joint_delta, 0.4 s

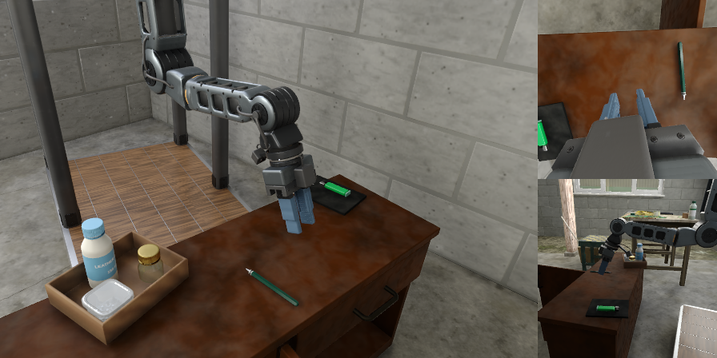R joints 0 -2 -13 100 2 -77 -6, 758 110 64, 34 11 -93, 32 -95 0, 33. Torso joints 185. Camera 1263 -293 528, -73 47 -50, 51 86 5

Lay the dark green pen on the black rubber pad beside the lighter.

R556558558413547525391500
